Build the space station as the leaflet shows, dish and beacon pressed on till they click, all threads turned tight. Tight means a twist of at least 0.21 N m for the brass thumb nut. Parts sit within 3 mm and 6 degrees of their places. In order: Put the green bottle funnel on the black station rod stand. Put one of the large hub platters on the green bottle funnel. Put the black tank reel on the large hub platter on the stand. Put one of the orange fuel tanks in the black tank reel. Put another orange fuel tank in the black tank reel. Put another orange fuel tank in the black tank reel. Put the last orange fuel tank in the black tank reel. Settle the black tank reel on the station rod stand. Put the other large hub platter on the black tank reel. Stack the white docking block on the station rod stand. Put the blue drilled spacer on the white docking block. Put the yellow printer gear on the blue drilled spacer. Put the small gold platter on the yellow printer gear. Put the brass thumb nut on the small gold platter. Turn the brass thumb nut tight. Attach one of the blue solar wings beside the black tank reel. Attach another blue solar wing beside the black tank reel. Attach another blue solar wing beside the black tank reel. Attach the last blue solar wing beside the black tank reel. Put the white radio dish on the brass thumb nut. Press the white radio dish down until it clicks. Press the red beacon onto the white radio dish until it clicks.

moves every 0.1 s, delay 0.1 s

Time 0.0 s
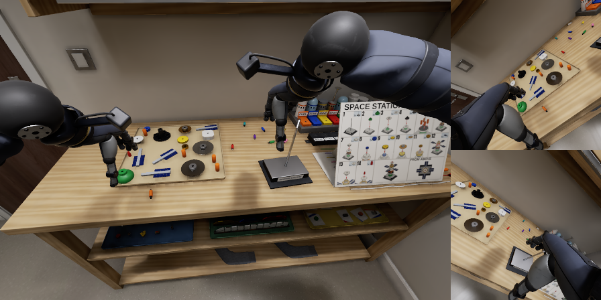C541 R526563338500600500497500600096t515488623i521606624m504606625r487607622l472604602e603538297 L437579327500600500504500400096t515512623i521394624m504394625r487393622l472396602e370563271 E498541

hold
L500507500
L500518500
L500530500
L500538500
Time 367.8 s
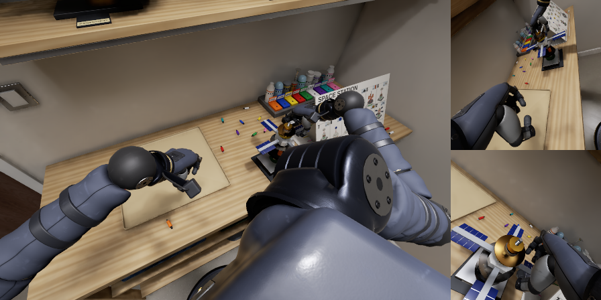C551 R563629376493600502451494587032t518516620i514583623m506543574r490541565l478540559e598598279 L473615313500600500458500409010t518471606i518435608m507457574r490460566l479460559e403585240 E449551

Rt498484498i501510498
hold
hold
Rt499499500
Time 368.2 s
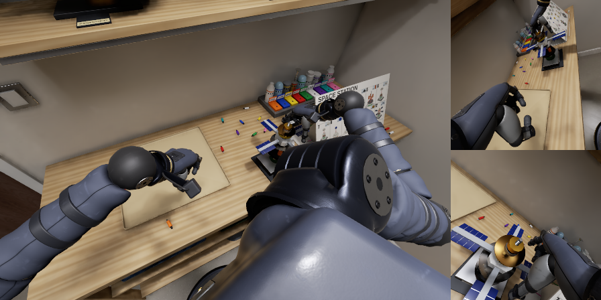C551 R563629376493600502451494587071t516489623i515606624m506543574r490540566l478540559e598598279 L473615313500600500458500409010t518471606i518435608m507457574r490460566l479460559e403585240 E449551

hold
L500497500
L500488500
L500477500
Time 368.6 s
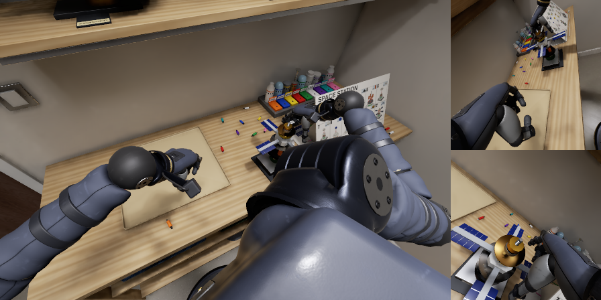C551 R563629376493600502451494587072t515488623i515606623m506543574r490540566l478540559e598598279 L473615313500600500458500409010t518471606i518435608m507457574r490460566l479460559e403585240 E449551

L500465500e497478509
L500457500e492459511
L500454499e488445509
L500453499e491441507
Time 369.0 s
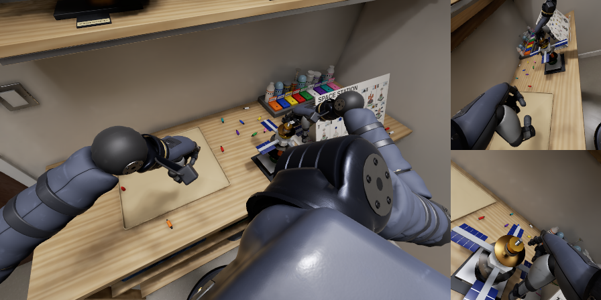C551 R563629376493600502451494587072t515488623i515606623m506543574r490540566l478540559e598598279 L473601313500600501458501409010t518471606i518435608m507457574r490460566l479460559e402575243 E449551

R500499499 L500452500e495446504
Re500499500 L500452500e498447501
L500453500e500453499
L499453500e503454497
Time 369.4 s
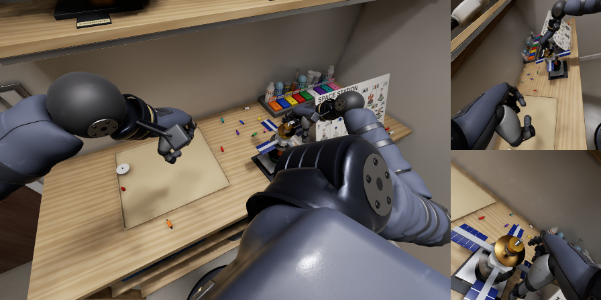C551 R563629376493600502451494587072t515488623i515606623m506543574r490540566l478540559e598598279 L473580313500600501458500409010t518471606i518435608m507457574r490460566l479460559e399551245 E449551

L500455500e505460497
L500459500e506464496
L500468500e505470495
L500478499e504479496
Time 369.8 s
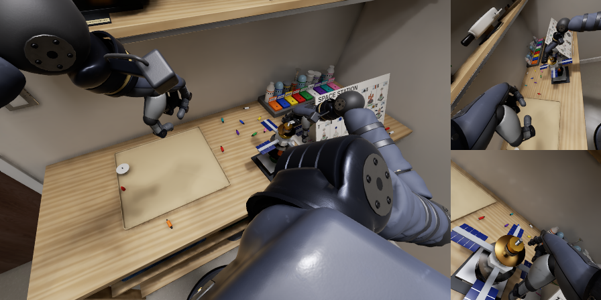C551 R563629376493600502451494587072t515488623i515606623m506543574r490540566l478540559e598598279 L473561313500600500458500409010t518471606i518435608m507457574r490460566l479460559e401533244 E449551

L499489499
hold
hold
hold
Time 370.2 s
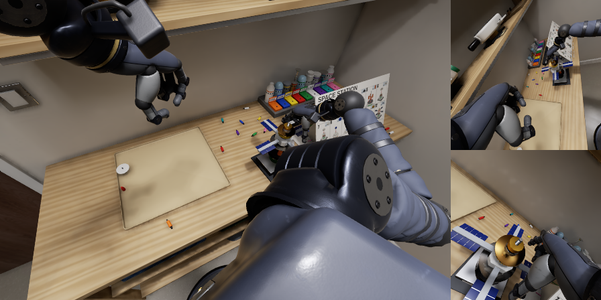C551 R563629376493600502451494587072t515488623i515606623m506543574r490540566l478540559e598598279 L473555313500600500458500409010t518471606i518435608m507457574r490460566l479460559e401527243 E449551

hold
hold
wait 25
R500498500
R500488500e498504503
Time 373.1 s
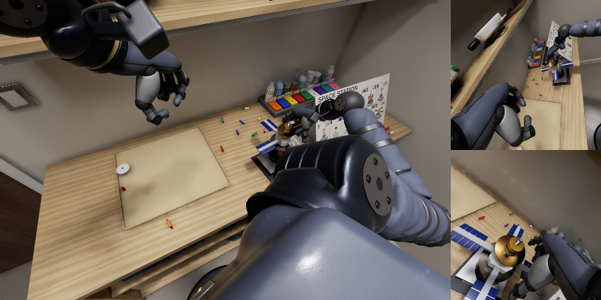C551 R563629376493600502451494587072t515488623i515606623m506543574r490540566l478540559e598598279 L473555313500600500458500409010t518471606i518435608m507457574r490460566l479460559e401528243 E449551

R499478500e495506507
R497472499e498501508
R493470497t500504501i500490502
R483473492499499501500t500511501i500482502
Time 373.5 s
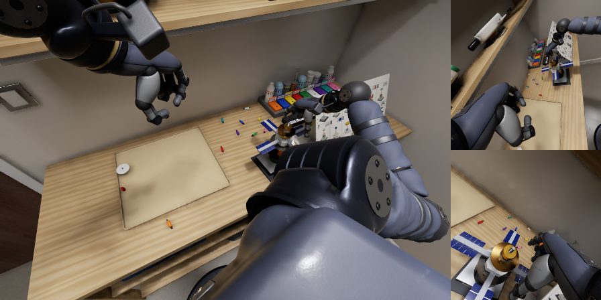C551 R562620375493600503451494587072t515488623i515606624m506543574r490540566l478540559e597599281 L473555313500600500458500409010t518471606i518435608m507457574r490460566l479460559e401528243 E449551

R471477487499498501500i500483501
R460483484498498501500t500513500i500495500
R453490484498498501500t500508500i500499500
R449498486498498501500i500494500m500500499r500500499
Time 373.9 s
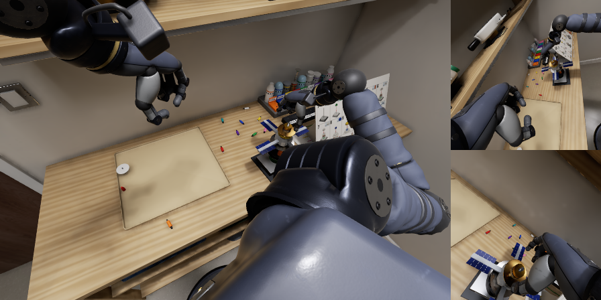C551 R549611370491600500449495586050t515502624i515589625m506543574r490540566l478540559e598597284 L473555313500600500458500409010t518471606i518435608m507457574r490460566l479460559e401528243 E449551

R448504489499498501500t500504500i500497500m499500500r499500500
R448509492499498501500t500505500i500497500r500500499
R448512494499498502500t500502500i500501500m500500501r500501500
R449515495i500501500
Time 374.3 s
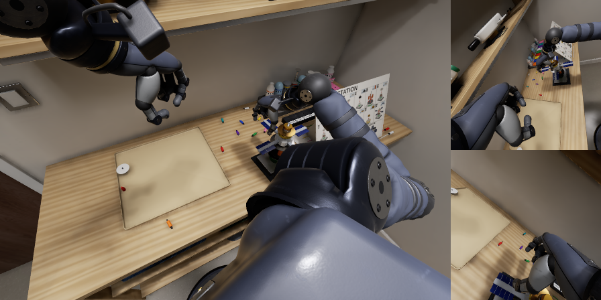C551 R526613365490600498447496585042t515508624i515585625m506543574r490540566l478540559e596598292 L473555313500600500458500409010t518471606i518435608m507457574r490460566l479460559e401528243 E449551

R449516496499499501500r500500501
R449516496499498501500
R449516496499498501500e484496538
R449516496499499501500
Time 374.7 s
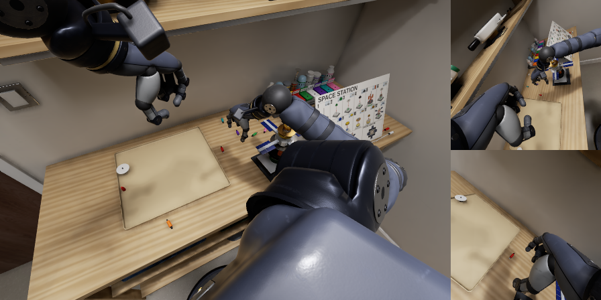C551 R504620363489599496445497583042t515508624i515586625m506544574r490540566l478540559e591598306 L473555313500600500458500409010t518471606i518435608m507457574r490460566l479460559e401528243 E449551

R449516496499499501500
R449516496499498501500
R448515495499498501500e462512529
R448515495499499502500e456522520
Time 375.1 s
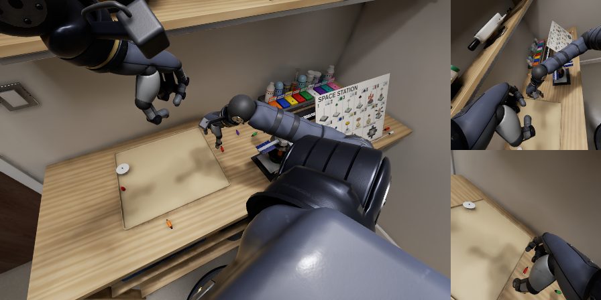C551 R482627361489599495443498582043t515507624i515586625m506544574r490540566l478540559e580597323 L473555313500600500458500409010t518471606i518435608m507457574r490460566l479460559e401527243 E449551

R448515495498499502500e452527512
R448515495
R448515494499498501500
R448515494
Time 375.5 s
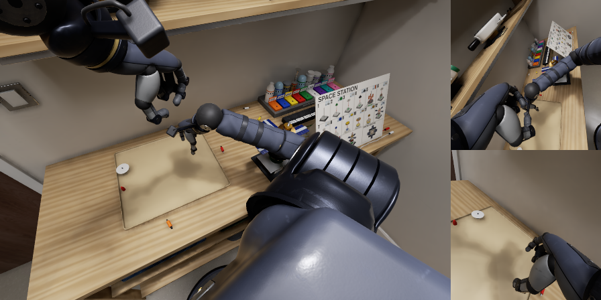C551 R460633359488599492442499581043t515507624i515586625m506544574r490540566l478540559e560607329 L473555313500600500458500409010t518471606i518435608m507457574r490460566l479460559e401527243 E449551

R449515494499499501500
R449515495499499501500
R449515496
R449515496500499501500
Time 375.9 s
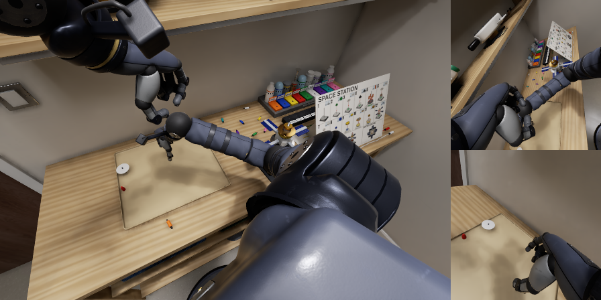C551 R440639357487599491440500580043t515507624i515586625m506544574r490540566l478540559e538615329 L473555313500600500458500409010t518471606i518435608m507457574r490460566l479460559e402527243 E449551

R449516497
R452515498500499501500
R455514499
R457514500
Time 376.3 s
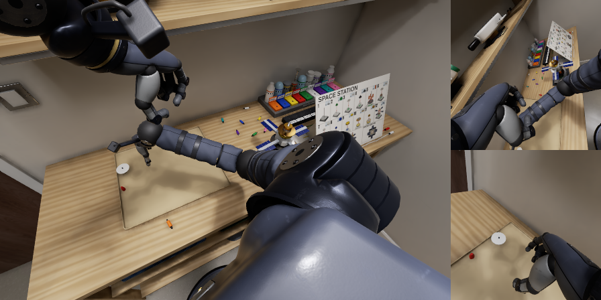C551 R416646356487599490439500579043t515507624i515586625m506544574r490540566l478540559e517616326 L473555313500600500458500409010t518471606i518435608m507457574r490460566l479460559e402527243 E449551

R458514501499500501500
R458514501
R460514501
R467512501
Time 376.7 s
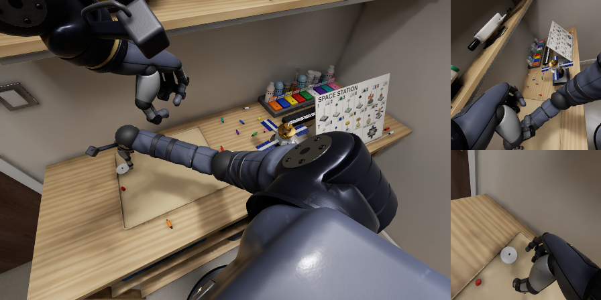C551 R397652356487598489439501579043t515507624i515586625m506544574r490540566l478540559e499613322 L473555313500600500458500409010t518471606i518435608m507457574r490460566l479460559e402527243 E449551

R476509501
R488505501
hold
hold
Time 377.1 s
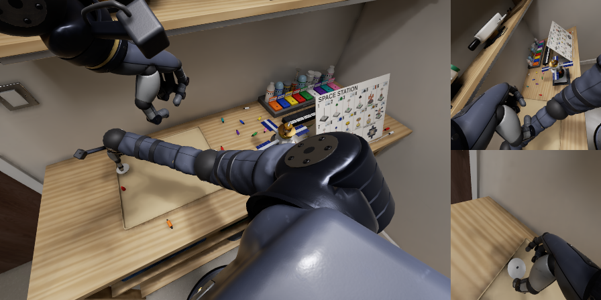C551 R388655356487598489439500579043t515507624i515586625m506544574r490540566l478540559e488608320 L473555313500600500458500409010t518471606i518435608m507457574r490460566l479460559e402527243 E449551

R501500500500500500500
hold
hold
R499508500
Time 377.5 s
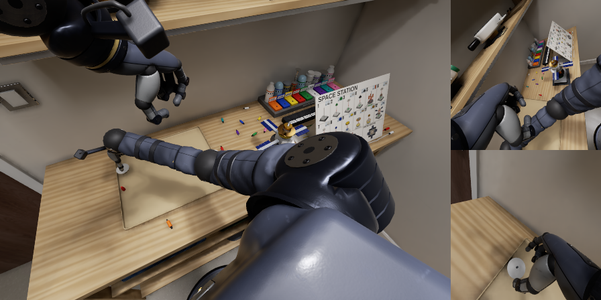C551 R388655356486598489439500579043t515507624i515586625m506544574r490540566l478540559e488608320 L473555313500600500458500409010t518471606i518435608m507457574r490460566l479460559e402527243 E449551

R500517500
R500520500
R500518500t500504500i500496500
R500516500t500505500i500495500
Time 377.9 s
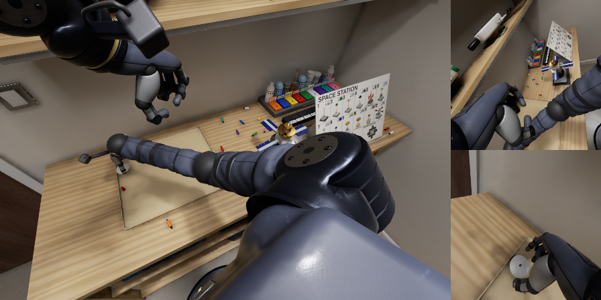C551 R388662356486598489439500579042t515508624i515586625m506544574r490540566l478540559e487609318 L473555313500600500458500409010t518471606i518435608m507457574r490460566l479460559e401527243 E449551

R501514500i500495500
R501508500t500504500i500495500
Rt500503500i500495500
Rt500503500i500495500
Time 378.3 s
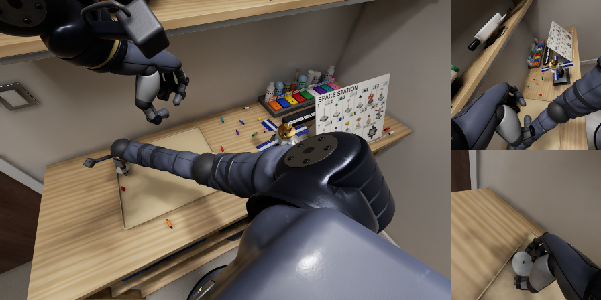C551 R388667356486598489439500579034t515513624i515580625m506544574r490540566l478540559e486609317 L473555313500600500458500409010t518471606i518435608m507457574r490460566l479460559e402527243 E449551

Rt500503500i500495500
Rt500501500i500498500
Rt501506499i501495499m500500499r500500498
Rt501510499i501491499m500500497r500500497l501500498
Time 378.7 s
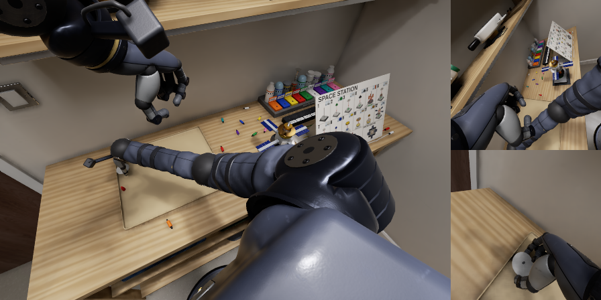C551 R388667356486598489439500579032t515514624i515577626m506544574r490540566l478540559e486609317 L473555313500600500458500409010t518471606i518435608m507457574r490460566l479460559e402527243 E449551

Rt501512499i501489499
Rt501512499i501488499m500500497r500500497l501501497
Rt500513498i501488498m500500497r500500497
R500498500m500500497r500500497l500500498
R500491500m500500497r500500497l500500498
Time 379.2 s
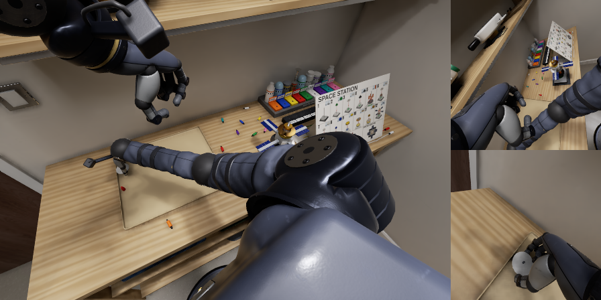C551 R388667356486598489439500579029t515515624i515576626m506544570r490540562l479540556e486609317 L473555313500600500458500409010t518471606i518435608m507457574r490460566l479460559e401527243 E449551

R501483500
R506478501t501512499m500500497r500501497l500501498
R514477502500499500500e518504511
R528479504500498500500m500500497r500501498l500501498e531508515
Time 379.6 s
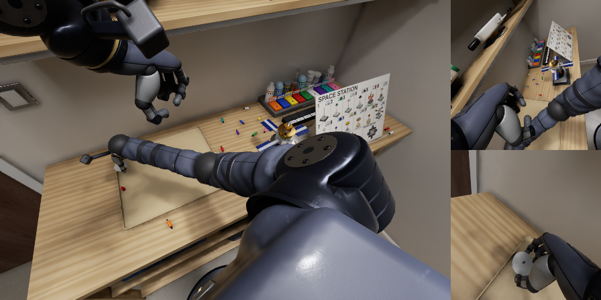C551 R389660356486598489439500579029t515515624i515575625m506544567r490540559l479541554e488609318 L473555313500600500458501409010t518471606i518435608m507457574r490460566l479460559e402527243 E449551

R541482507500498500500
R548484508499498500500t501513498m500501498r500501498l500501498
R549483508499498500500
R549483508500497499500
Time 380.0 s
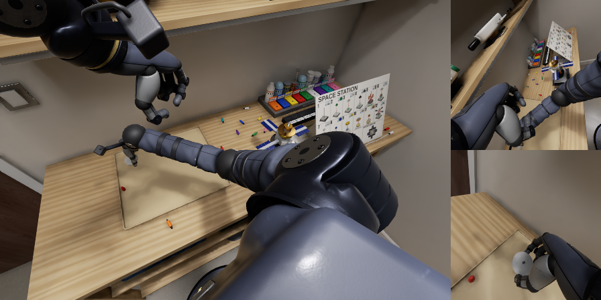C551 R405652359486598489437500577029t515515624i515575625m506544564r490541557l478542552e505614324 L473555313500600500458501409010t518471606i518435608m507457574r490460566l479460559e401528243 E449551

R549484507500497499500m500501499r499502499
R549484507499497499500
R549483508
R550483509499498500500
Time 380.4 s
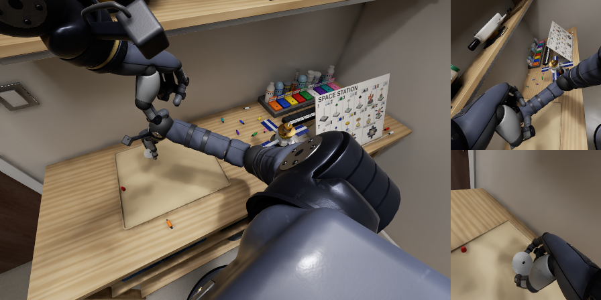C551 R423646362487599489434500575030t515515624i515575625m506545563r490543556l478542551e525614330 L473555313500600500458501409010t518471606i518435608m507457574r490460566l479460559e402528243 E449551

R550483508499497500500
R549483508
R549483508500498499500e549478507
R549484508500497499500
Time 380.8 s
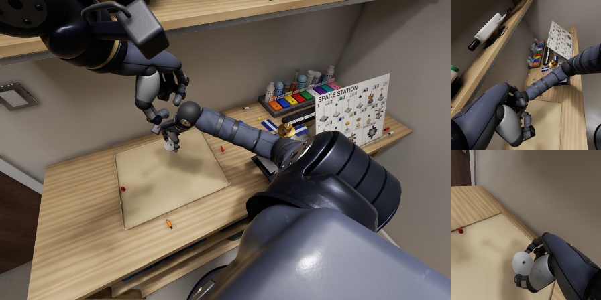C551 R447638366488598488431501573030t515515624i515575625m506545563r490543555l478542551e546609333 L473555313500600500458500409010t518471606i518435608m507457574r490460566l479460559e401528243 E449551

R549484508499497500500
R549484508499498500500
R549483507499498499500
R548483507500497499500
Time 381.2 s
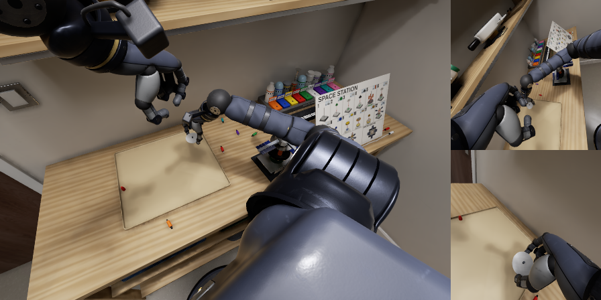C551 R469631369488598487429501570030t515515624i515575625m506545563r490543555l478542551e568597333 L473555313500600500458500409010t518471606i518435608m507457574r490460566l479460559e401528243 E449551

R548483507500497500500e536479483
R548483507e529494476
R549484508499498499500e523503473
R550484508499497499500
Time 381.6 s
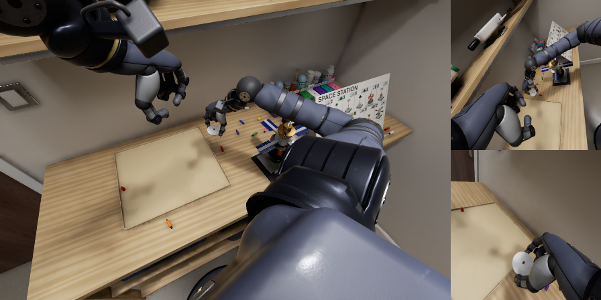C551 R489623372489598487426501568030t515515624i515575625m506545563r490543555l478542551e584587327 L473555313500600500458500409010t518471606i518435608m507457574r490460566l479460559e401527243 E449551

R550485508
R550485508500498499500
R551485508500498499500
R551485507499498499500
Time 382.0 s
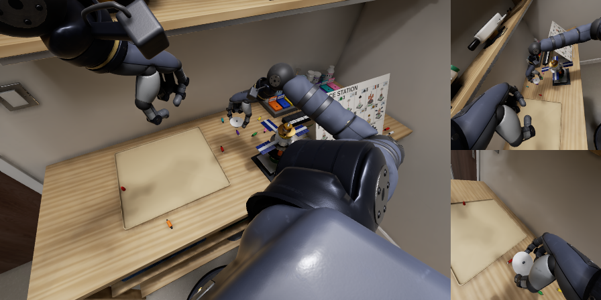C551 R511616376489598486424501565030t515515624i515575625m506545563r490543555l478542551e590591315 L473555313500600500458500409010t518471606i518435608m507457574r490460566l479460559e401528243 E449551

R550485505499498499500t502512498
R548486504499498499500
R546488502499498499500
R541490499499498499500
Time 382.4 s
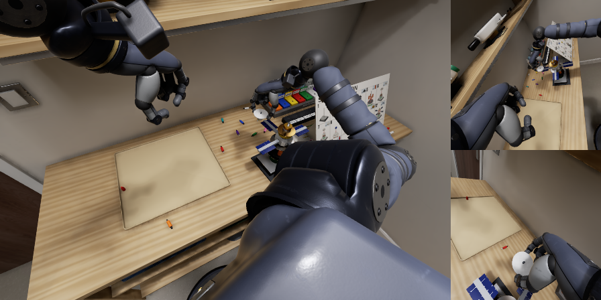C551 R532609378490599486422501562030t516515624i515575625m506545563r490543555l478542551e593592309 L473555313500600500458500409010t518471606i518435608m507457574r490460566l479460559e401528243 E449551

R535491496
R528494493499499499500
R521497490
R511498493
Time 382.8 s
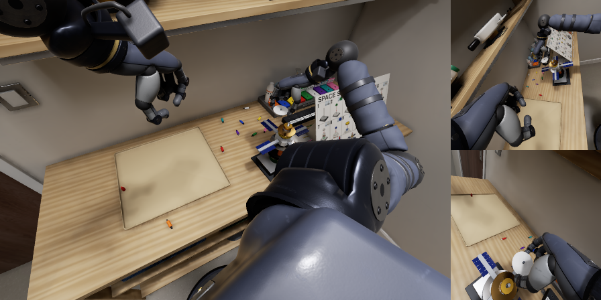C551 R547605377491598485420502560030t516515624i515575625m506545563r490543555l478542551e595592305 L473555313500600500458500409010t518471606i518435608m507457574r490460566l479460559e401528243 E449551

R503499497
hold
hold
hold
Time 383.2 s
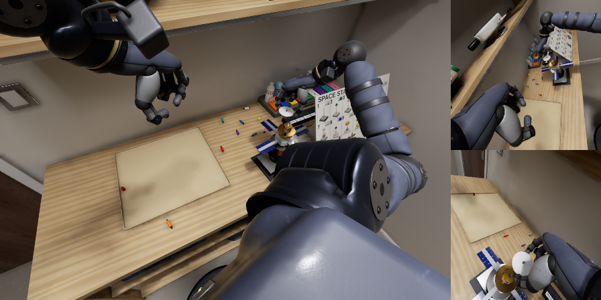C551 R550605375492598485420503560030t516515624i515575625m506545563r490543555l478542551e596593303 L473555313500600500458500409010t518471606i518435608m507457574r490460566l479460559e401528243 E449551

hold
R504501494
R507502489
R508503487499500500500e504501488
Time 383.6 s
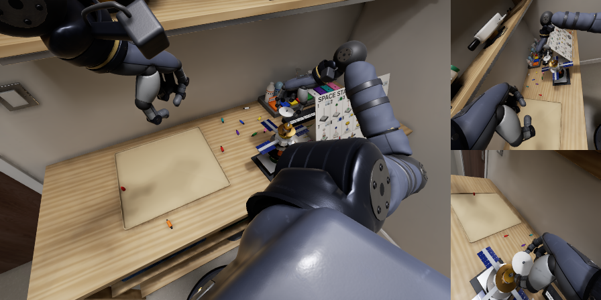C551 R551605374492598484420503560030t516515624i515575625m506545563r490543555l478542551e596593303 L473555313500600500458500409010t518471606i518435608m507457574r490460566l479460559e401527243 E449551

R507502489
R505501494499500499500
R502502498
R500504500t500513499
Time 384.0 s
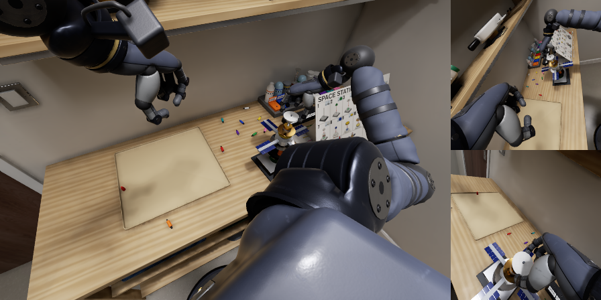C551 R554606370492598483420504560030t516515624i515575625m506545563r490543555l478542551e597593299 L473555313500600500458500409010t518471606i518435608m507457574r490460566l479460559e401527243 E449551

R499505500
R500505500
R500505500
R500505499
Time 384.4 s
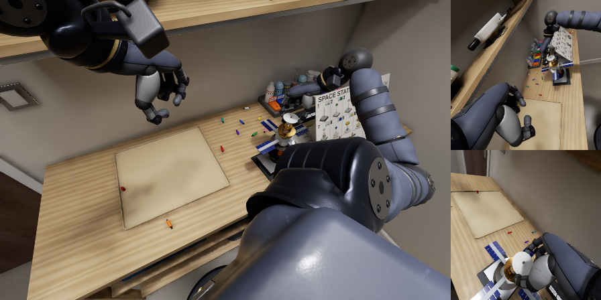C551 R554608370493598483420505560030t515515625i515575625m506545563r490543555l478542551e597594298 L473555313500600500458500409010t518471606i518435608m507457574r490460566l479460559e401527243 E449551

R500504499
hold
hold
hold
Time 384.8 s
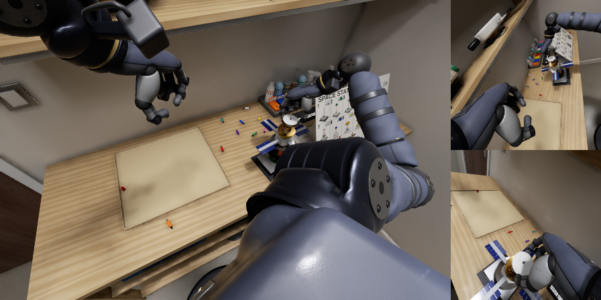C551 R554610370493598483420505560030t515515625i515575625m506545563r490543555l478542551e597595297 L473555313500600500458500409010t518471606i518435608m507457574r490460566l479460559e401527243 E449551

Rt500506499i500494499
Rt500499500i500499500
Rt500498500i500501500
R500500500t500497500i500503500
Rt500497500i500504500
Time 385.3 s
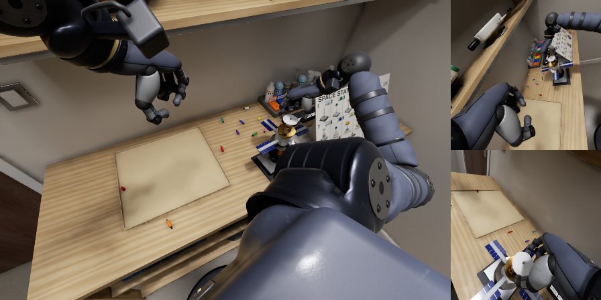C551 R554610370493598483420505560033t515513625i515576625m506545563r490543555l478542551e597595297 L473555313500600500458500409010t518471606i518435608m507457574r490460566l479460559e401527243 E449551

Rt500494500i500508500m500499503r500499502l500499501
Rt500496500m500499506r501496503l501498505
Rr500499505l500499503
Rm500500506r500499504l501498505
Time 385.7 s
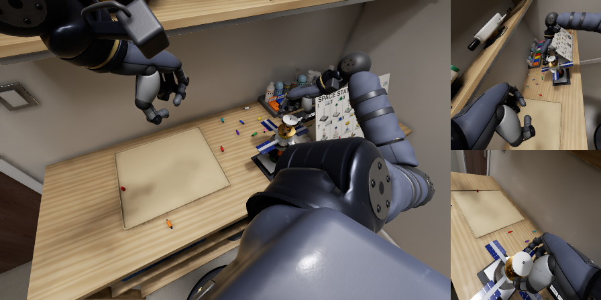C551 R554610370493598483420505560041t515509625i515584625m506544566r490542557l478541552e597595297 L473555313500600500458500409010t518471606i518435608m507457574r490460566l479460559e401527243 E449551

Rm500500505r500500507l500500503
R500496499501500501500m500499505r500499505l500500502
R500488498503500503500r500500504l500500502
R500487498503499503500t500508500i500491500l501499503
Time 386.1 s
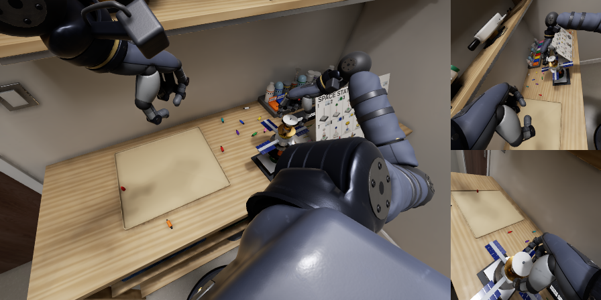C551 R554609370492598484420504560042t515508624i515585625m506544573r490540564l478540557e597595297 L473555313500600500458500409010t518471606i518435608m507457574r490460566l479460559e401527243 E449551

R500493499502500502500t500511500i500488500r500500501
Rt500511500i500488500
R500500500500500500500t500509500i500488500
Rt500509500i501488500
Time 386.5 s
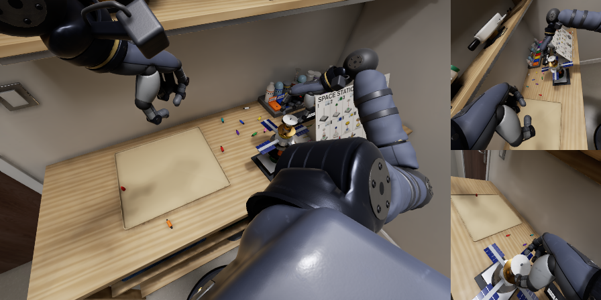C551 R554606370489599487420499560027t515517625i515574625m506543574r490540566l479539560e596596297 L473555313500600500458500409010t518471606i518435608m507457574r490460566l479460559e401527243 E449551

Rt500509500i501489500
Rt500511500i500495500
Rt500502499i500497499
Rt501506498i501492498m500500498r500500498l500500498
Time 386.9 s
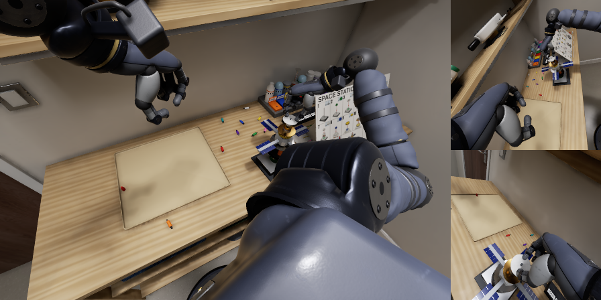C551 R554606370489599487420499560010t515528625i516562626m506543574r490540566l479539560e596595297 L473555313500600500458500409010t518471606i518435608m507457574r490460566l479460559e401527243 E449551

Rt500500499i500499500m500500501r499500500l500500499
Rt500505499i500497499m500501500r500500499
Rt500507499i500496499m500500498r500501498l500500498
Rt500510498i501492497r500500497l501500497
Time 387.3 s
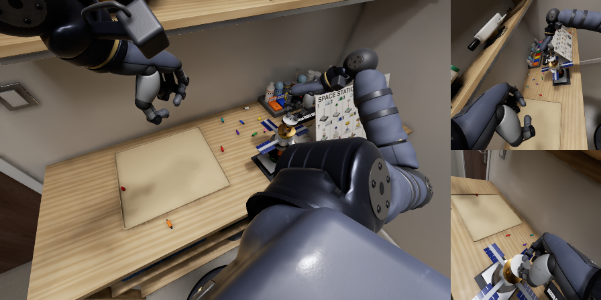C551 R554606370489599487420500560004t515532623i516558625m506543574r490540565l479539559e596595297 L473555313500600500458500409010t518471606i518435608m507457574r490460566l479460559e401527243 E449551

Rm500500497r500500497
R500502499t500495502i499505502m500500503r500500503l500500502
R500506499i499509503m500500502r500500502l500500502
R500509500m500500502r500500502
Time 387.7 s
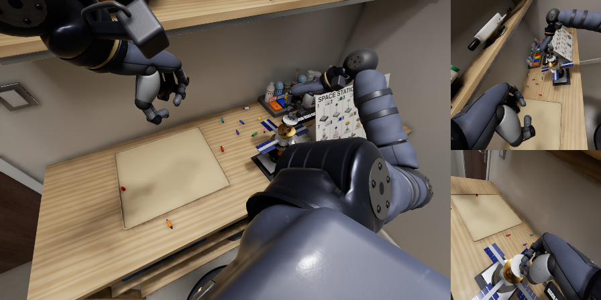C551 R554606369489599487420500560000t515539622i517553623m506544571r490540563l479539557e596596296 L473555313500600500458500409010t518471606i518435608m507457574r490460566l479460559e401527243 E449551

R500510500m500500501r500500501l500500502
R500515500t499497501i499503501
R500518500l500500501 L500501502
R501520501t500496501i499504501
